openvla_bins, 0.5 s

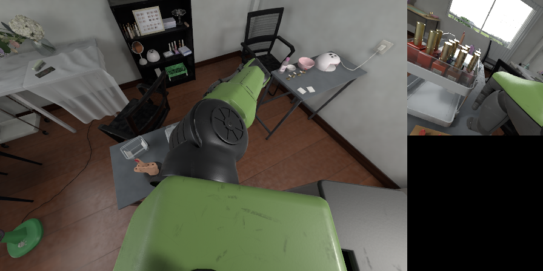R 98 -152 820, -13 63 76, -95 13 -27, 7, tips 15 31 124, 15 63 126, 6 44 74, -10 40 66. Base. Head -82 60. Camera 1561, 0 -49 -87

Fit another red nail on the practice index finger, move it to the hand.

154 204 160 179 97 126 21 128 128 128 128 128 128 128 128 128 128 128 128 128 128 128 128 128
